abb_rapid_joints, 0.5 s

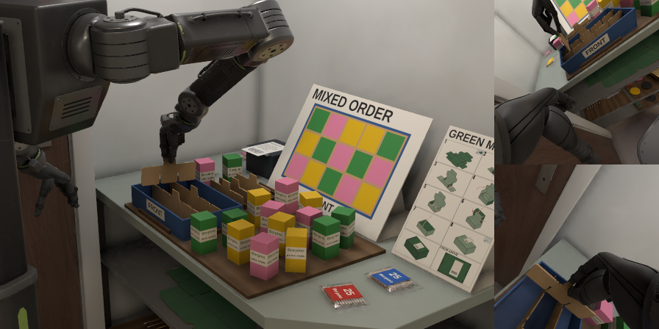R joints 94 24 -129 100 65 -13 32, 476 8 132, -2 7 -100, 43 90 6, 0, tips 13 33 104, 20 43 106, 5 44 105, -9 36 47, -18 35 43. L joints -45 8 -9 140 0 -62 0, 240 156 53, -8 0 -100, -98 21 8, 81, tips 13 10 103, 18 -89 104, 3 -90 105, -11 -90 102, -24 -88 86. Torso joints 797. Base. Camera -823 -977 678, 81 48 -33, 51 -86 0
T_ROB_R: MoveAbsJ [94.3,23.8,-129.0,99.8,64.7,-13.4,32.1], vmax, fine, tool0;
T_ROB_R: g_MoveTo 0.0;
T_ROB_R: Set_thumb [12.5,32.9,104.1];
T_ROB_R: Set_index [20.2,43.3,105.6];
T_ROB_R: Set_middle [5.2,43.6,105.3];
T_ROB_R: Set_ring [-8.6,35.7,47.1];
T_ROB_R: Set_little [-18.3,35.0,42.9];
T_ROB_L: MoveAbsJ [-45.2,8.4,-9.1,140.4,0.0,-62.1,0.5], vmax, fine, tool0;
T_ROB_L: g_MoveTo 80.6;
T_ROB_L: Set_thumb [12.7,10.3,103.3];
T_ROB_L: Set_index [17.7,-89.1,104.2];
T_ROB_L: Set_middle [3.3,-89.5,105.2];
T_ROB_L: Set_ring [-10.5,-90.1,102.1];
T_ROB_L: Set_little [-23.6,-87.9,85.7];
Set_torso [797.1];
Set_base [0.0,0.0,0.0];

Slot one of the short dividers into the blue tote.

T_ROB_R: MoveAbsJ [90.2,25.6,-124.3,100.3,56.5,-18.1,35.5], vmax, fine, tool0;
T_ROB_R: Set_thumb [14.1,44.3,99.6];
T_ROB_R: Set_index [18.0,37.2,103.0];
T_ROB_R: Set_middle [4.7,37.9,102.6];
T_ROB_R: Set_ring [-8.8,35.5,47.2];
T_ROB_R: Set_little [-18.0,35.0,42.9];
T_ROB_L: MoveAbsJ [-45.2,8.5,-9.0,140.4,0.0,-62.0,0.5], vmax, fine, tool0;
Set_base [-0.1,0.0,0.0];
